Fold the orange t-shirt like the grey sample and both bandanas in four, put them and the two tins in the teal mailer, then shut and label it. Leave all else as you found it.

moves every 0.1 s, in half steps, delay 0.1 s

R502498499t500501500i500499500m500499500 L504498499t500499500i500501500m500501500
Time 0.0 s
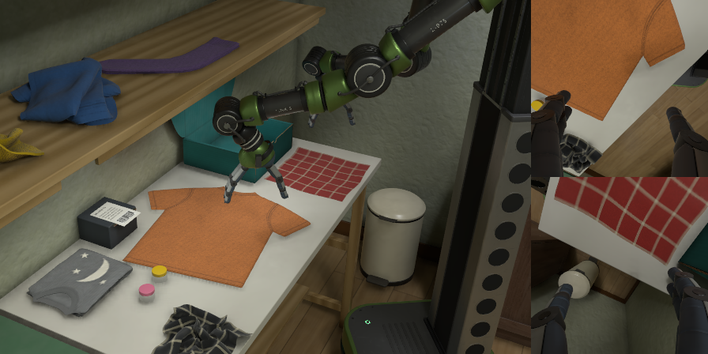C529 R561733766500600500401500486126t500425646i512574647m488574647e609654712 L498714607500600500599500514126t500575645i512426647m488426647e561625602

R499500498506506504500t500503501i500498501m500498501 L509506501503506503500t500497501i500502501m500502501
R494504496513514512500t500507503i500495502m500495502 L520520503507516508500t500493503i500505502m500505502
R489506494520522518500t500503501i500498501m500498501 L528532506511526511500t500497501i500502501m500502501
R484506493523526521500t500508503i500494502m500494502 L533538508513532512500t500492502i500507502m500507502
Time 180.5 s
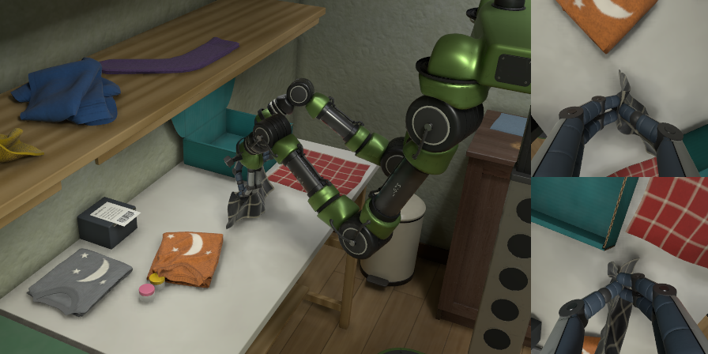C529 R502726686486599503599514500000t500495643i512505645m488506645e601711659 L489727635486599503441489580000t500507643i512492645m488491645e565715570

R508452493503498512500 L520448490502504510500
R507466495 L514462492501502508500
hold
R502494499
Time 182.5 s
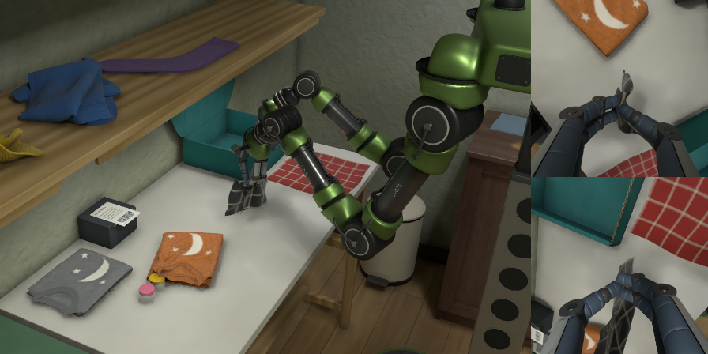C529 R503718685480598504598520502000t500495643i512505645m488506645e601712659 L492718633480598505443484581000t500507642i512493644m488491645e566716570

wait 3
R488506498 L484506498502500499500
R475516497 L469516497
R469524497 L458524497504500499500
R471528497 L462528496506502498500
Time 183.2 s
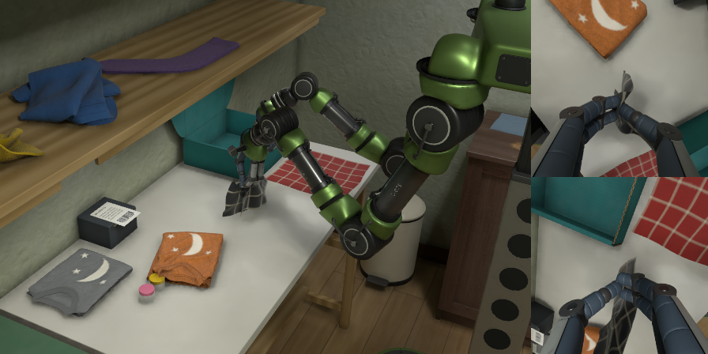C529 R501719685480598504598520502000t500495643i512505645m488506645e601711659 L489719633480598505443484581000t500507642i512493644m488491645e566715570

R481528497501500502500 L474528495506502500500
R494530496501500504500 L490530496506502504500
R509532494502500506500 L506534493506502504500
R521536494503500507500 L519536493507504506500
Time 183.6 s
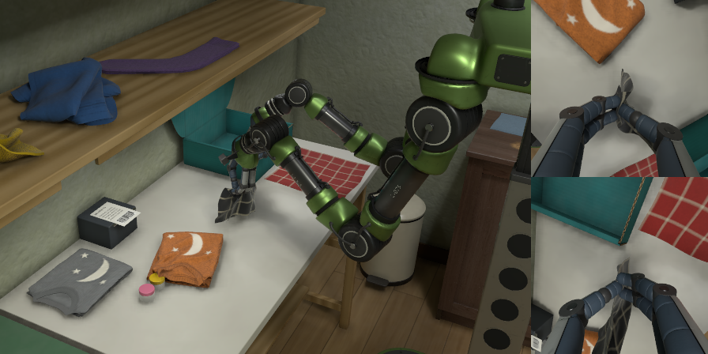C529 R497725684479598504598521502000t500495643i512505645m488506645e600711659 L485724632480598509444481581000t500507642i512493644m488491645e565716568

R531538492502500510500 L529538491507504506500
R537542490503500514500 L537542490507504508500
R543544489504500516500 L542544487508502510500
R547546488504500516500 L546546486510502509500
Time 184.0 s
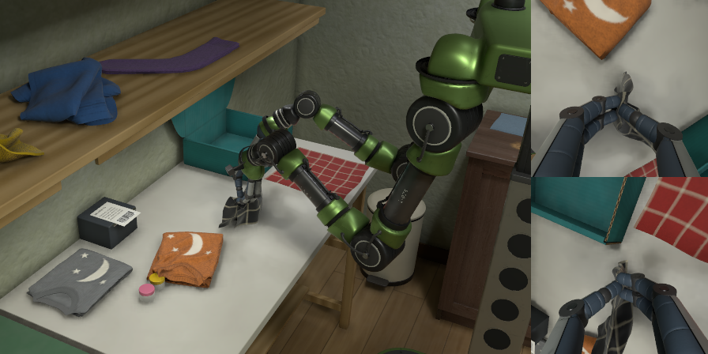C529 R501730683474596505597526502000t500495643i512505645m488506645e608715656 L488730631477597512446477581000t500507642i512493644m488491645e572719563

R551546486504500516500 L548546485510502509500
R552546484504500516500 L550544485509502507500
R552542486503500514500 L552542484509504507500
R552540486503500514500 L554540485511506506500
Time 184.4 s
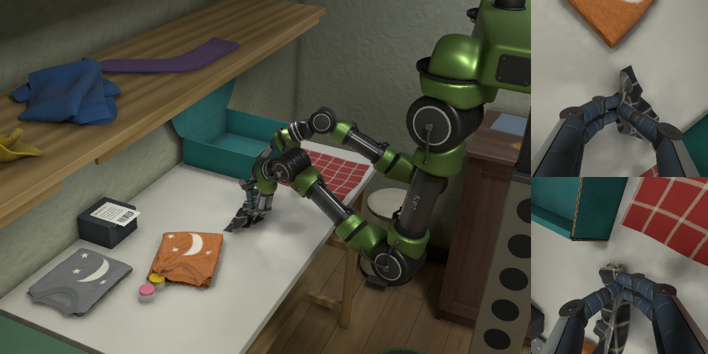C529 R509738681466594508594534503000t500495643i512505645m488506645e622720652 L496738629473595517448470580000t500506642i512493644m488491645e583722555

R554538485503500512500 L554538485512506508500
R554536485503500512500 L554536483510506509500
R554534485503500512500 L554534483509506507500
R552532486503500512500 L554532483509506507500
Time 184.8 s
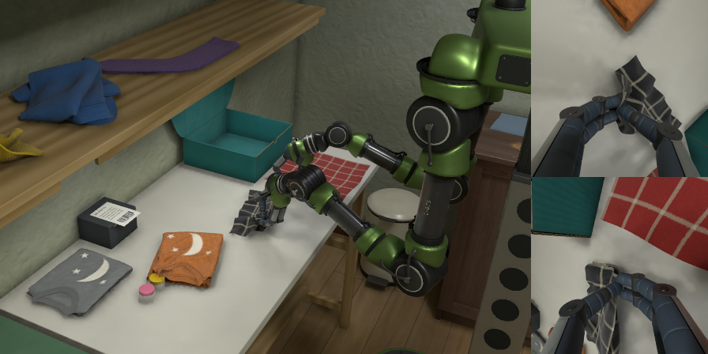C529 R517744679459591509591541503000t500495643i512505645m488506645e635722648 L504744627469592524452463580000t500506642i512493644m488491645e593722546

R551528486502500510500 L550528485509506505500
R549524487501500508500 L547524488507504506500
R545520489502500506500 L542520487506502504500
R541516488502500506500 L541518488504500505500
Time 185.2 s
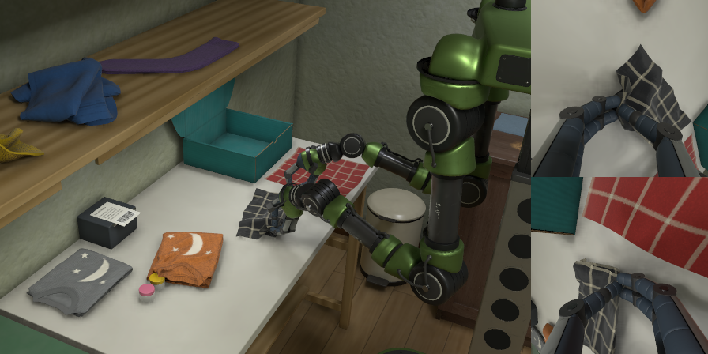C529 R526750677453588510588547504000t500495643i512505645m488506645e647722644 L513750625466589529457457579000t500506642i512493644m488491645e602722538

R529512491 L529512491503500503500
hold
L506500498
R502500499
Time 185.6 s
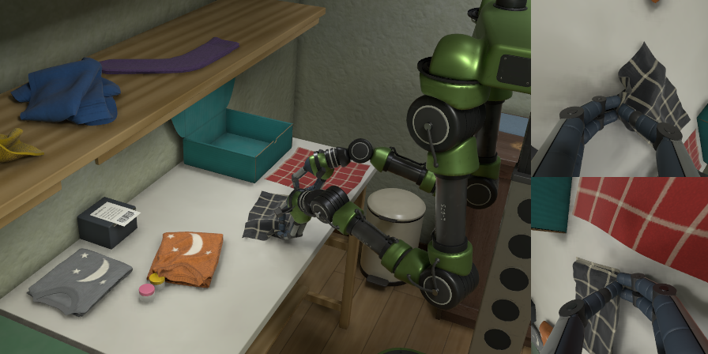C529 R531752676451587511587549504000t500495643i512505645m488506645e653722641 L518752624465588531457455579000t500506642i512493644m488491645e607720533

hold
hold
R506496498t500514492i500489494m500488494 L507498497t500486493i500511495m500512494
R512496497t500505497i500496498m500495497 L512496497t500496498i500503499m500504498
R516496496t500491502i500508501m500507501 L514496497t500508502i500493501m500495501
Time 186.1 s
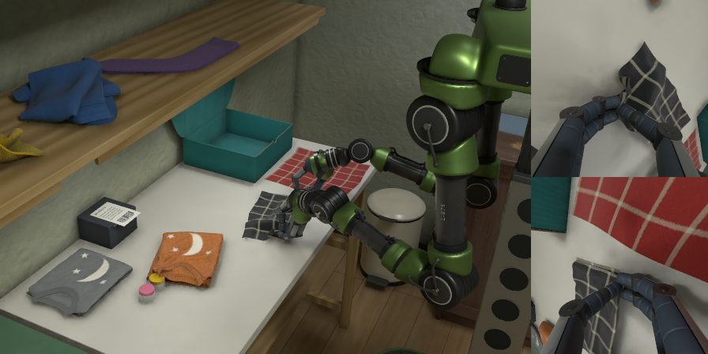C529 R531752676451587511587548504000t500495643i512505645m488506645e654722641 L518752624465588531457455579000t500506642i512493644m488491645e607720533

R516496496t500490503i500508502m500508502 L514494497t500511503i500491502m500493501
R513496495t500483503i500515502m500514502 L514496497t500515503i500488502m500489502
R511496496t500493501i500507501m500507501 L514496497t500508502i500493501m500493501
R511494496t500493500i500508500m500508500 L514496497t500506501i500494501m500494501
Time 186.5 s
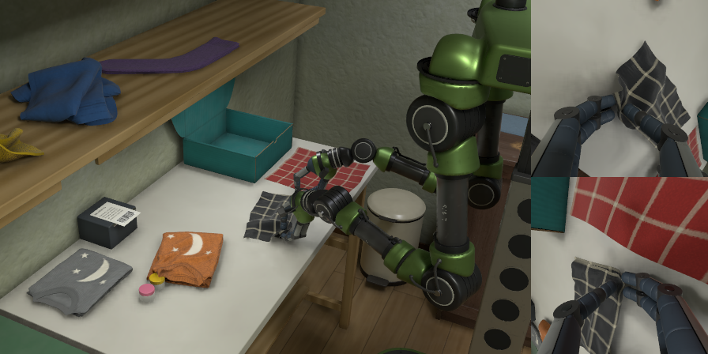C529 R533751675451587511587548504012t500485645i512513646m488514647e656721640 L520751623465588531457455579014t500516645i512485646m488485646e608720532

R514494497i500503500m500504500 L515494494t500504500i500496500m500496500
R519492494t500496500i500504500m500504500 L517492495497502499500t500503500
R521490494499500496500t500497500i500503500m500503500 L521490494492504497500t500502500i500497500m500497500
R523484493 L519484494490506496500
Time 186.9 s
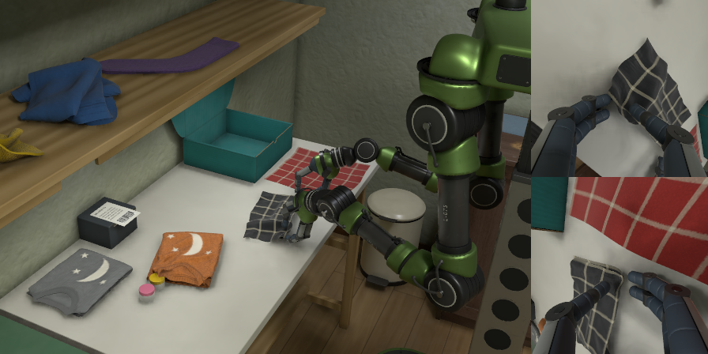C529 R535751675451587511587548504025t500478645i512520647m488521647e658721640 L522750623465588531457456579027t500523646i512479647m488479647e609720530

R519478494499500492500t500498500i500503500m500502500 L515478494489510494500t500502500i500498500m500498500
R512470493500492485500t500498500i500502500m500502500 L503468497486514491500
R503460492501482476500t500498500i500502500m500502500 L490460497483520490500t500502500i500498500m500498500
R495450493502476471500t500498500m500502500 L476450499478524489500m500498500
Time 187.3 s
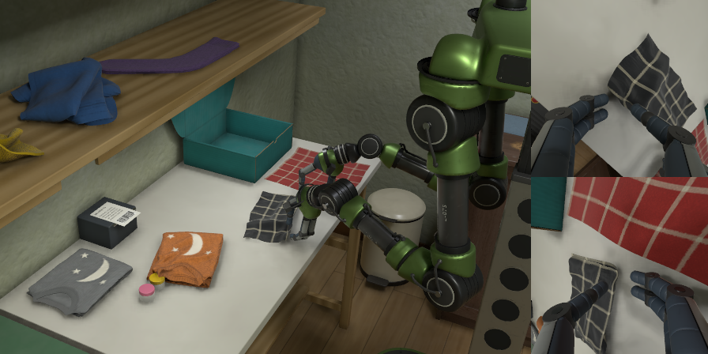C529 R538747674455589510589545505031t500476645i512523647m488523647e658721639 L525747622470591527460462584031t500525646i512477647m488477647e607720531

R489444494502472467500t500498500i500502500m500502500 L468444500478526487500t500502500i500498500m500498500
R485440495502472467500 L463440500478528487500i500498500m500498500
R487440494502472467500 L464442501478526487500
R491456495501480476500 L474458500484520491500
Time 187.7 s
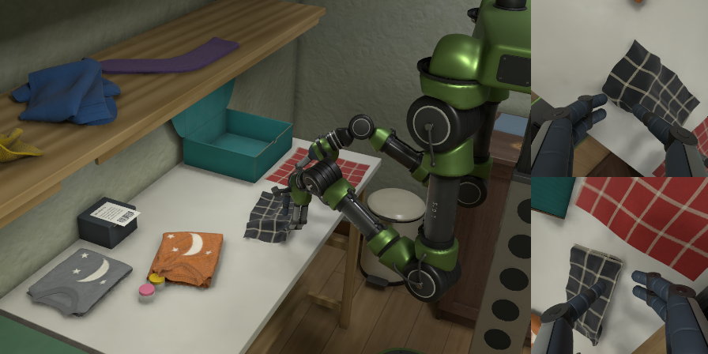C529 R537739672470595506594529519035t500473645i512525647m488525647e645722644 L520739622479596519470475592035t500526646i512475647m488475647e598722543

hold
R501490497 L499490498
hold
hold
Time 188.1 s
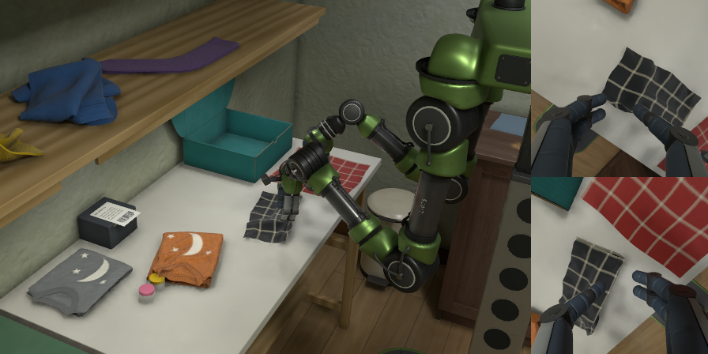C529 R536734672480598504594518527036t500473645i512526647m488526647e636722648 L517734622485598514478483596036t500527646i512474647m488474647e589722549

hold
R490506487501486497500 L484504508497508497500
R483512474502472495500 L468506517493518494500
R476518462503462492500 L455510522493526492500
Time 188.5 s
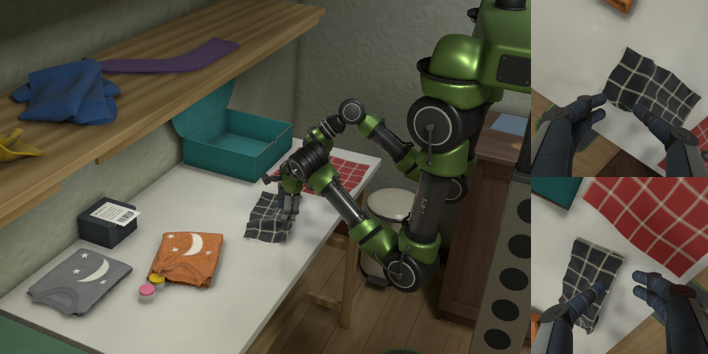C529 R536734672480598504594518529036t500473645i512526647m488526647e635722648 L516734622485598514478483596036t500527646i512474647m488474647e589722550

R473520459503458492500i500501500m500501500 L452510525493528492500t500501500
R474518456503456492500 L452510525493528492500
R475518458503456492500 L455510527493528492500
R475518458503458490500 L455510527492530490500
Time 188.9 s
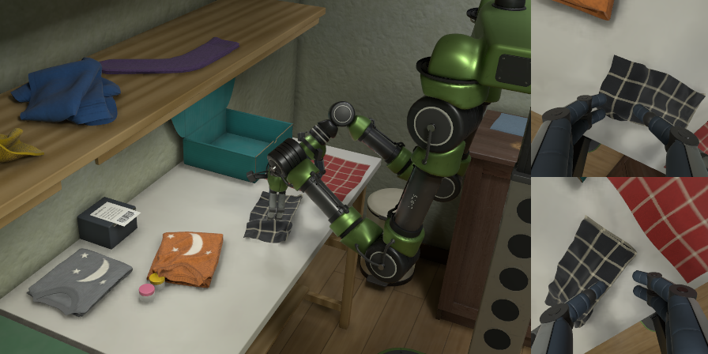C529 R531737665484599502586513550036t500473645i512526647m488526647e630721649 L509736626491599511492489599036t500528646i512474647m488474647e578721557

R475518458503458490500 L455510527492530490500
R474518456503456490500 L452510525490528491500
R475518458503456492500t500499500 L453510527491528493500i500499500m500499500
R474518456503456492500 L453510527491528493500
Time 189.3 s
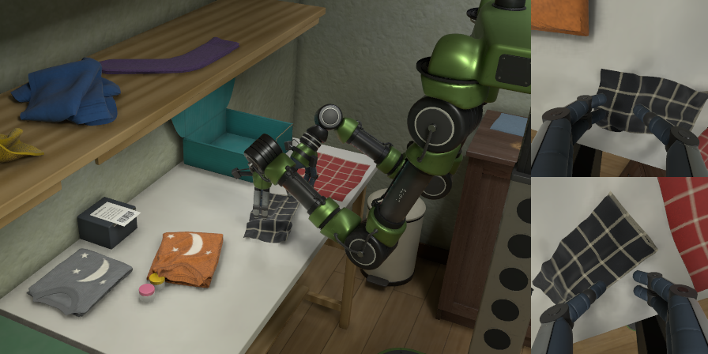C529 R527741658489599501572507570037t500473645i512527647m488526647e623720650 L501738630499600507509494599037t500528646i512474647m488474647e566717564

R475518458503458492500 L455510527493528492500
R476520460503458490500 L458510525492528490500
R477524464503460490500 L461508522492528490500
R484532470502470493500 L470506516
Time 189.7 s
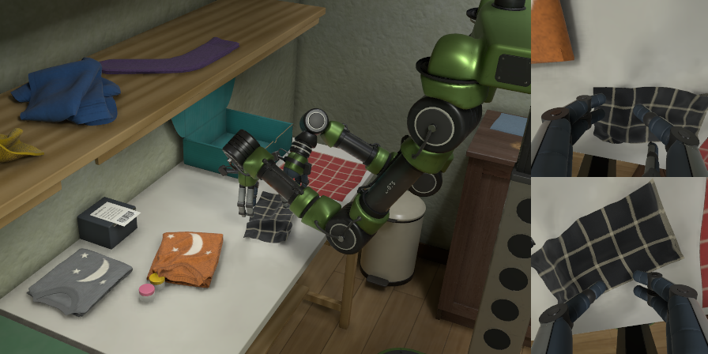C529 R523744651494600501552503585037t500472645i512527647m488527647e615718650 L493740634504600501524498597038t500528646i512473647m488473647e555711571

R489538477 L480504510
R493542483 L491502506500504500500
R496542489
R499532492
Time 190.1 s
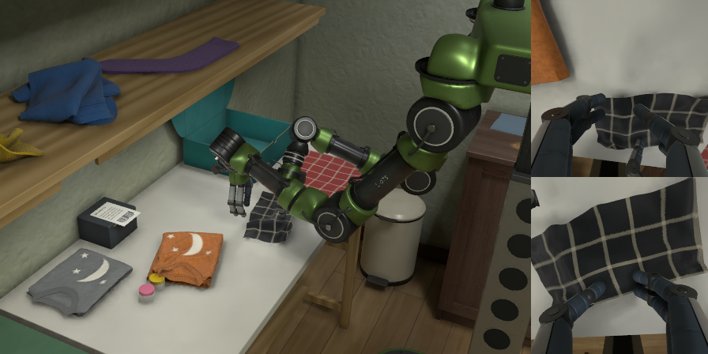C529 R520750647497600501541500591037t500472645i512527647m488527647e612717650 L489741636507600498533499595038t500528646i512473647m488473647e550707575

L502498499
hold
hold
hold
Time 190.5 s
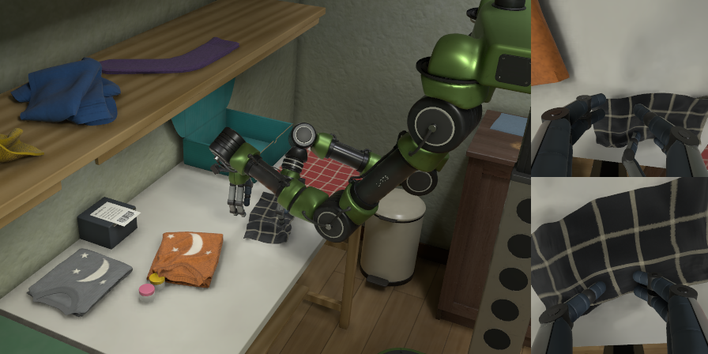C529 R520754646497600501541500591037t500472645i512527647m488527647e612717649 L489741637507600499533499594038t500528646i512473647m488473647e549707575

Rt500503500i500497500m500498500
Rt500509497i500493498m500493498
Rt500515495i500488497m500488497
Rt500514496i500489497m500488497
Rt500506499i500494499m500494499
Rt500503500i500496500m500496500
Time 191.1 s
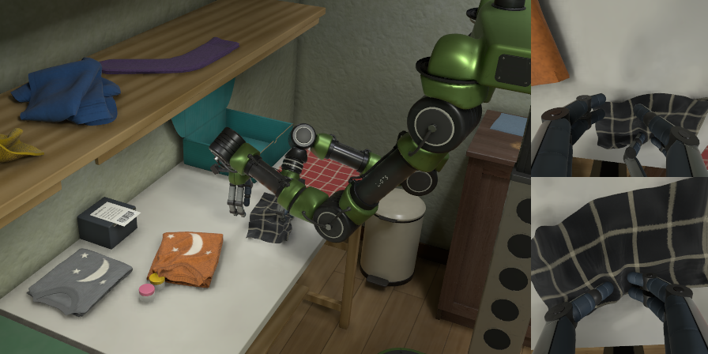C529 R520754646497600501541500591015t500485641i512517644m488517644e612717649 L489741637507600499533499594038t500528646i512473647m488473647e549707575

Rt500499502i500499501m500499501
Rt500501501i500498501m500498501
hold
Rt500506498i500494499m500494499
Rt500507497i500493498m500493498
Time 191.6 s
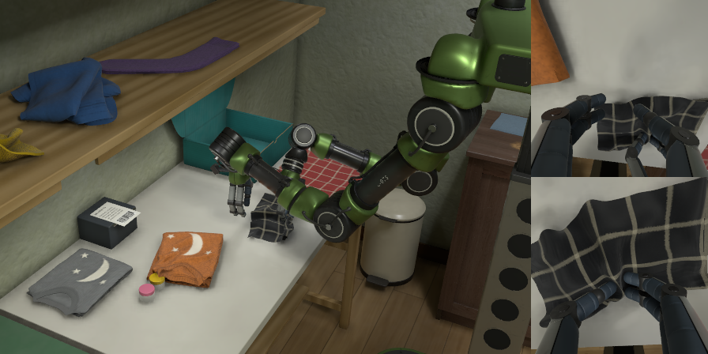C529 R520754646497600501541500591009t500488643i512514645m488514645e613717649 L489741637507600499533499594038t500528646i512473647m488473647e549707575

Rt500512495i500489496m500489496
Rt500511496i500490497m500490497
Rt500511495i500490496m500490496
Rt500511495i500490496m500489496
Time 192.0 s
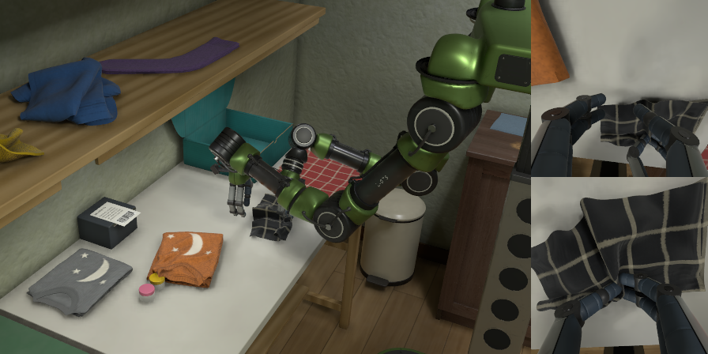C529 R520754646497600501541501591000t500494640i512507643m488508644e613717649 L489741637507600499533499594038t500528646i512473647m488473647e549707575

Rt500512495i500490496
Ri500490496m500489496
Rt500512494m500488495
R502500499t500512494i500489495
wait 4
R504498500503504514500 L506500504t500501500i500499500m500499500
R504498500507508528500 L513500510t500502500
R508496499509510539500 L517502515i500499500
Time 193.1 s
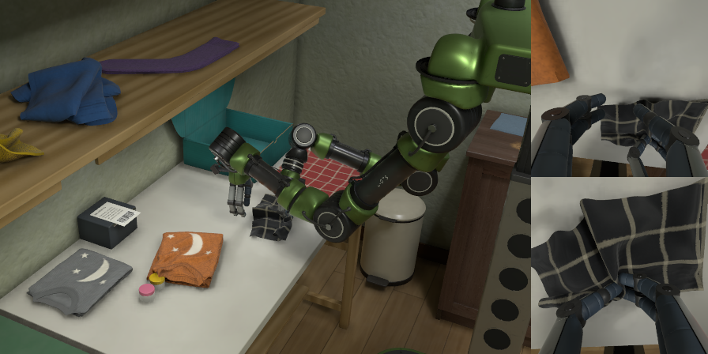C529 R520754646495600501541501591000t500495641i512507644m488508644e613718649 L489741637507600499533499594038t500528646i512473647m488473647e549707575

R507494497511512543500i500489495 L519500516i500498500m500498500
R507494497510512546500t500512494m500488495 L519502516m500499500
R506494498509512544500 L518502519t500501500m500499500
R506496498506508532500m500488495 L526504526m500499500
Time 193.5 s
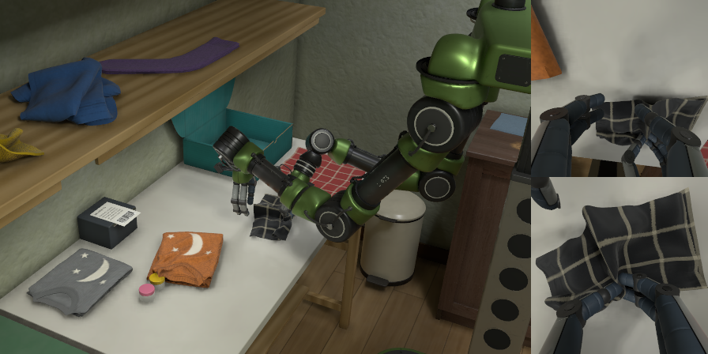C529 R520753646473596507546507588000t500495641i512507644m488508644e627721647 L491742639507600499533499594041t500530646i512471647m488471647e551707576

Ri500489495 L533504539t500501500i500499500
Rt500513494 L541504548
Rm500488495 L539504549
Ri500488495 L529502536500500500500
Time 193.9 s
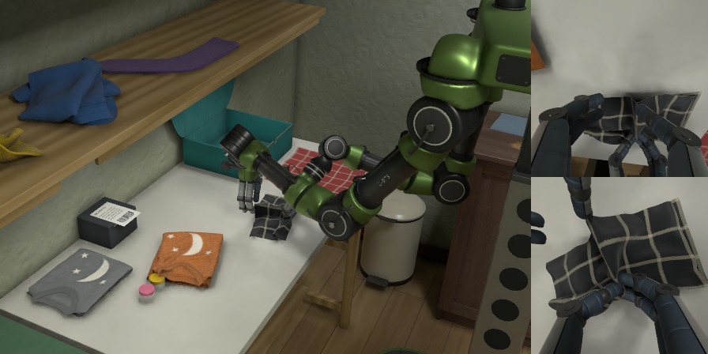C529 R520753646461591510548511587000t500495641i512506644m488507644e635722646 L496743645507600498533499594043t500530646i512470647m488471647e553708578

Rt500513493m500487494
L507498506
hold
hold
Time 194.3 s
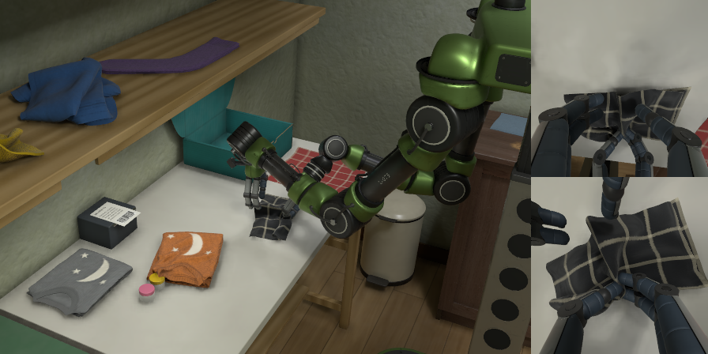C529 R520753646461591510548511587000t500495641i512506644m488507644e635722646 L499743650507600498533499594043t500531646i512470647m488471647e554708580

L504510499497498493500t500499500i500501500m500501500
L506522500496494484500t500497500i500504500m500503500
L506530500496492478500t500494499i500504499m500505499
L506532498496492478500t500497500i500503500m500503500
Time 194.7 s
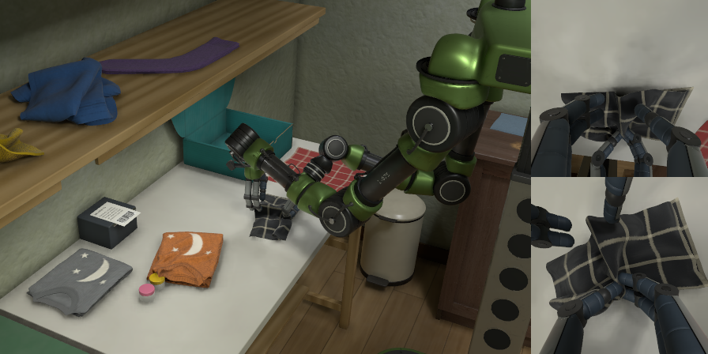C529 R520753646461591510548511587000t500495641i512506644m488507644e635722646 L500745650512599497531499595040t500529646i512472647m488472647e553707580

L506530498497494486500t500499500m500501500
L507528497t500499500
L508526499t500501500
L508522499t500501500
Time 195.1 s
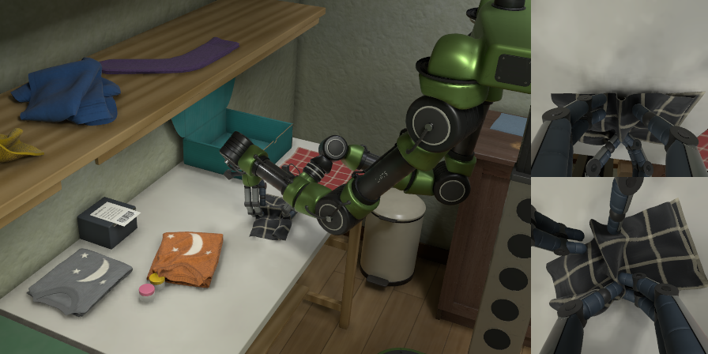C529 R520753646461591510548511587000t500495641i512506644m488507644e635722646 L501750650520598496528498596035t500526646i512474647m488474647e551706581

L504514499t500501500
L502508499
L502502499t500499500
hold
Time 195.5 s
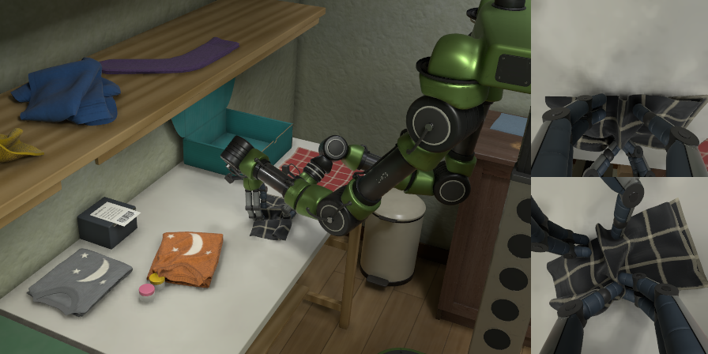C529 R520753646461591510548511587000t500495641i512506644m488507644e635722646 L501753650520598496528498596036t500527646i512474647m488474647e552706580

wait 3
Lt500494498i500505499m500505499
Lt500488496i500510497m500509497
Lt500485495i500512497m500512497
Lt500486495i500511497m500511497
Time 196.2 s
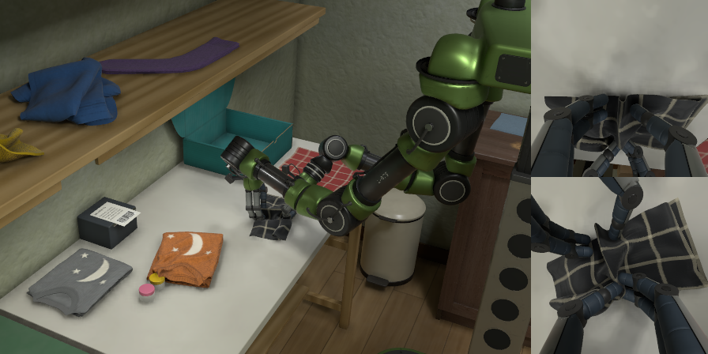C529 R520753646461591510548511587000t500495641i512506644m488507644e635722646 L501753650520598496528498596025t500521644i512478646m488478646e552706580

Lt500490497i500509498m500509498
Lt500508505i500496503m500496503
Lt500507504i500497502m500497502
Lt500500502i500501501m500501501
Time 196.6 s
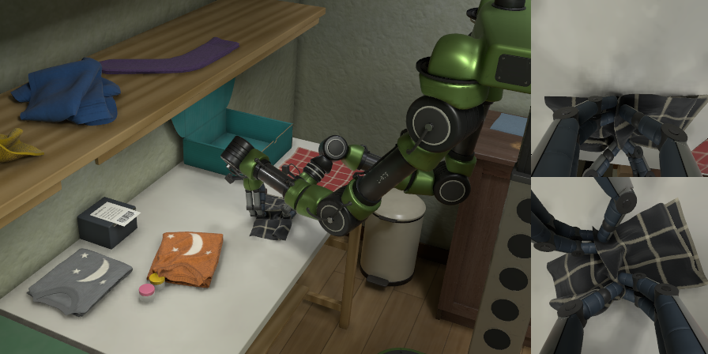C529 R520753646461591510548511587000t500495641i512506644m488507644e635722646 L501753650520598496528498596002t500508640i512489643m488489643e552706580

Lt500491497i500507498m500507498
Lt500491497i500508498m500507498
Lt500504502i500498501m500498501
Lt500499500i500502500m500502500
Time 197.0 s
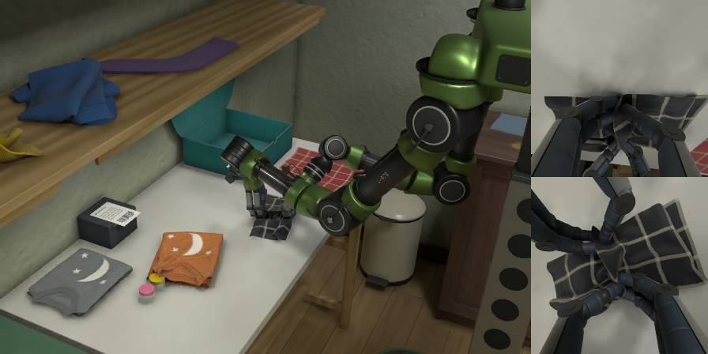C529 R520753646461591510548511587000t500495641i512506644m488507644e635722646 L501753650520598496528498596000t500507641i512490644m488490644e552706580

Lt500492497i500507498m500507498
Lt500489495i500509497m500509497
Lt500489495i500509496m500509496
Lt500489495i500510496m500510496
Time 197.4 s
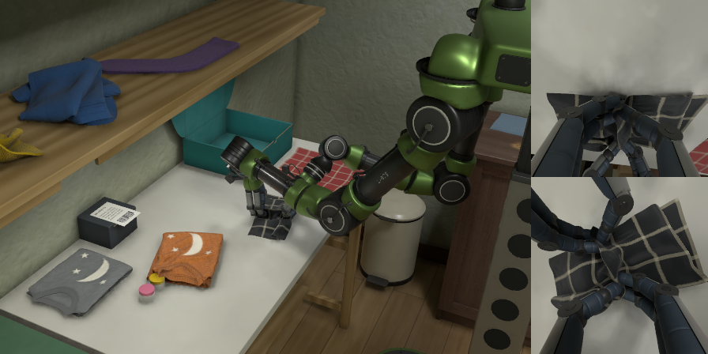C529 R520753646461591510548511587000t500495641i512506644m488507644e635722646 L501753650520598496528498596000t500506641i512493644m488492644e552706580

Lt500487493i500511495m500511495
Lm500512495
Lt500487493i500512495
hold
hold
Lt500486493
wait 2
R503488501 L503488501m500513495
R505476502 L503480501
R508468503 L505472502
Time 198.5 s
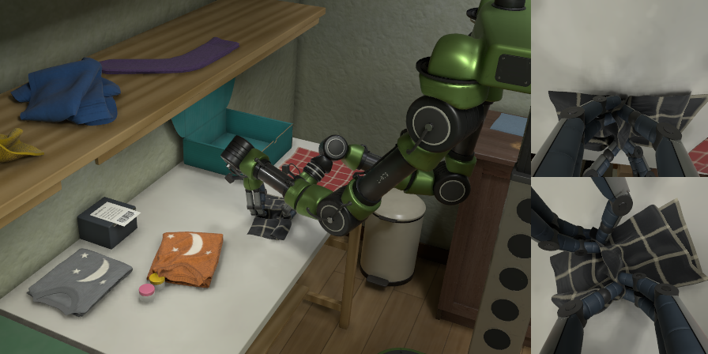C529 R521752646461591510548511587000t500495641i512506644m488507644e635722646 L502752650520598496528498596000t500505642i512494644m488493644e552706580

R508466503 L505470502i500512494m500513494
R510466503 L506468504
R507464502m500487494 L506468504
R507464502 L505470502
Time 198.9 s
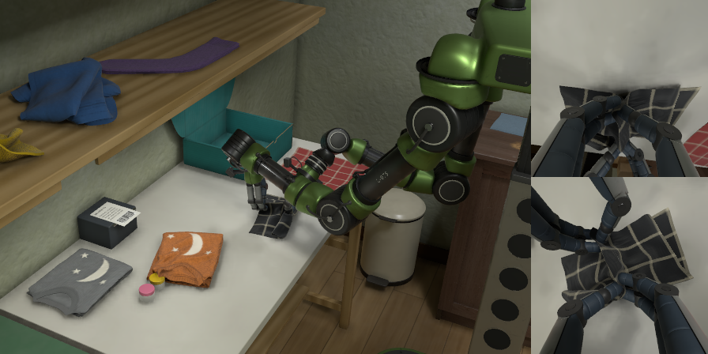C529 R522746647461591510548511587000t500495641i512506644m488507644e634722646 L502747650520598496528498596000t500505642i512494644m488493645e552706581

R507466502 L505472502499500498500
R507476502 L504480500
L503488501
hold
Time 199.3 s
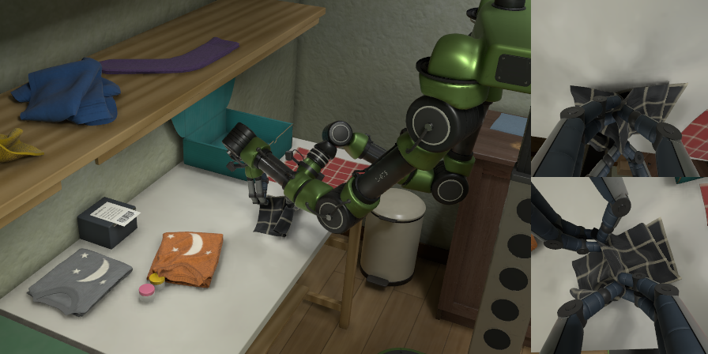C529 R522742647461591510548511587000t500495641i512506644m488507644e634722646 L503744651520598496528498596000t500505642i512494644m488493645e551705581

hold
hold
R509510505 L507508506
R515520511 L513518512
R521530515 L519526516
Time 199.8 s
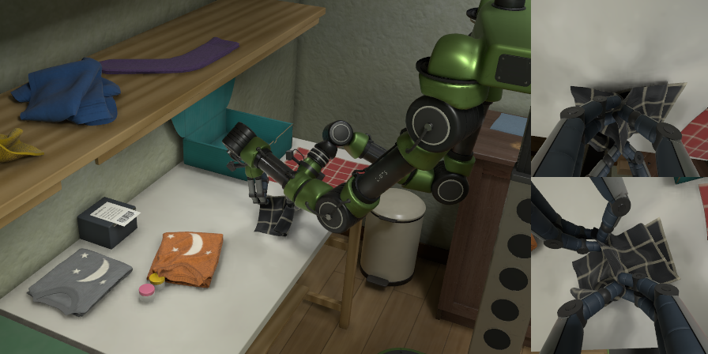C529 R523742648461591510548511587000t500495641i512506644m488507644e634722646 L503744651521598496528498596000t500505642i512494644m488493645e551705582

R522532517 L520528518
R522534517 L522528517
R522532517 L520526518
R515522511 L513518512t500491496i500508497m500508497
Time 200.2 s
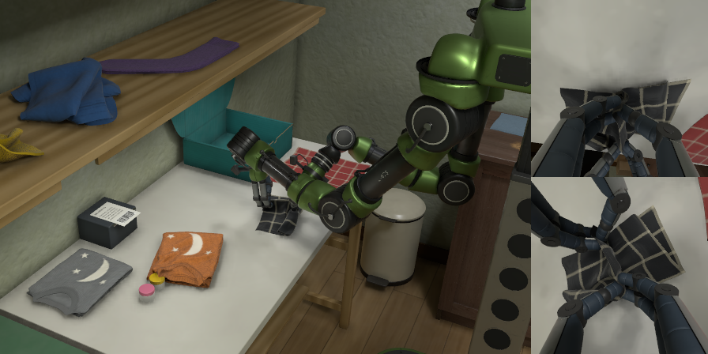C529 R526747650461591510548511587000t500495641i512506644m488507644e638722646 L506748654521598496528499596000t500505642i512494644m488493645e553706582

Lt500503501i500498500m500499500
L502500499t500513504i500489502m500490502
Lt500512504i500491502m500491502
L500496496t500517503i500485502m500485502
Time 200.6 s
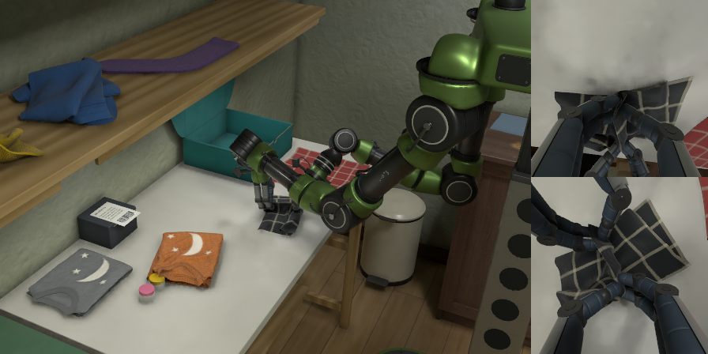C529 R528750652461591510548511587000t500495641i512506644m488507644e640722646 L507750656521598496528498596006t500512644i512488645m488488646e554706583

L500492496t500506501i500495501m500495501
R502498499 L497478488501496502500t500508500i500492500m500492500
L494464479500494504500t500503500i500497500m500497500
L491452471500492506500t500505500i500494500m500494500
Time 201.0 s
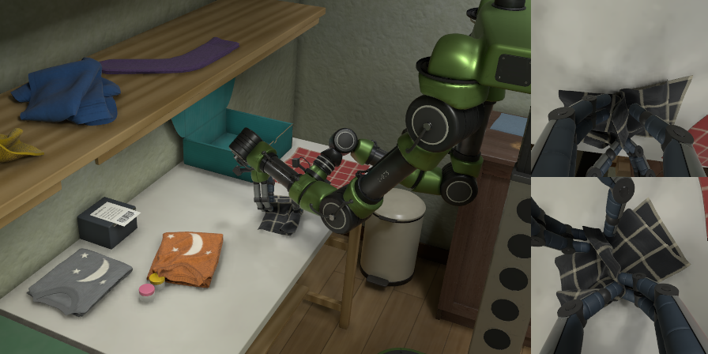C529 R528750652461591510548511587000t500495641i512506644m488507644e640722646 L507749655520598496527498596028t500523646i512479647m488478647e554706582

L489450466500490506500
L489458455501482508500
L490468442502474510500
L492474432503470512500
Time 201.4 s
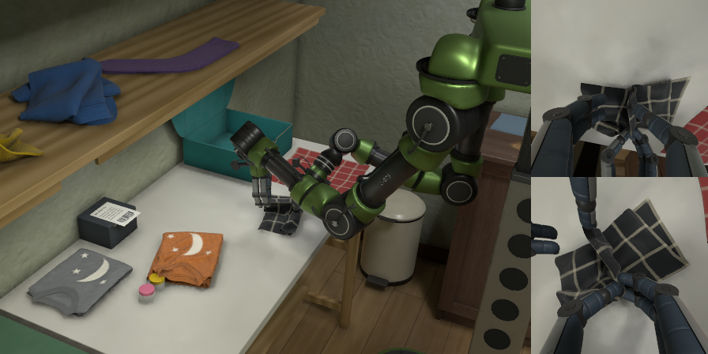C529 R528750652461591510548511587000t500495641i512506644m488507644e640722646 L505741649516599498520499598036t500527646i512474647m488474647e555708579

L493476428505468513500
L495478427505466513500
L494480431504466511500
L495486450503476507500
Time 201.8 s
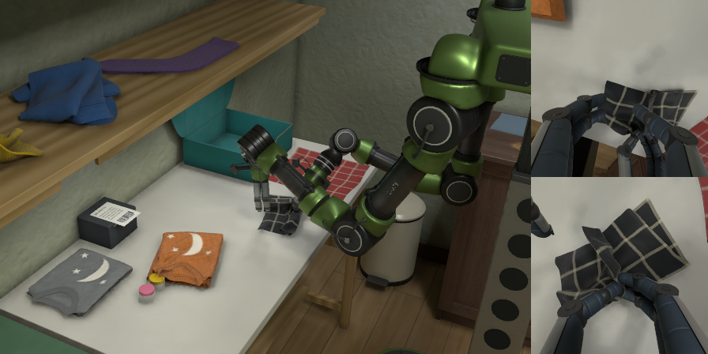C529 R528750652461591510548511587000t500495641i512506644m488507644e640722646 L503738637509600503501497600036t500527646i512474647m488474647e561714571

hold
L500496489499496503500
hold
hold
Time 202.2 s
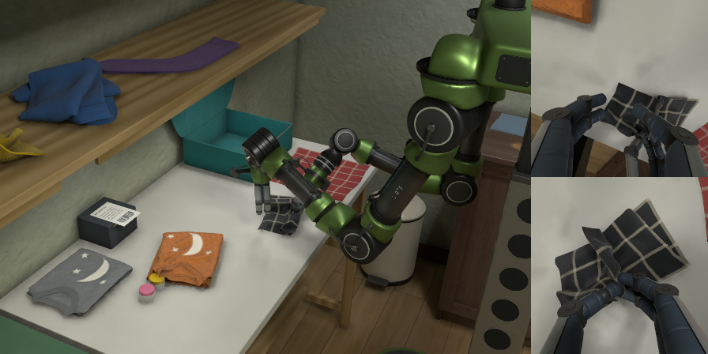C529 R528750652461591510548511587000t500495641i512506644m488507644e640722646 L503736632506600504493496600036t500527646i512474647m488474647e565716567

hold
Rt500512494i500489495m500488495
R504498499t500502499i500497499m500496499
R504496499t500491503i500507502m500506502
R506496498t500488504i500509502m500508502
R506492498t500481504i500516502m500516502
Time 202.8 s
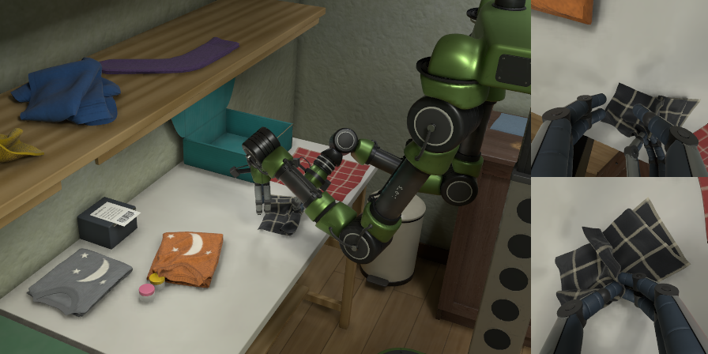C529 R528750652461591510548511587000t500495642i512507645m488507645e641722646 L503736632506600504493497600036t500527646i512474647m488474647e565716567

R507488497500502500500t500492502i500507501m500507501
R509478496497508497500t500493500i500508500m500508500
R514470497493514494500i500503500m500503500
R514462499490518491500t500496500i500505500m500505500 L504500499
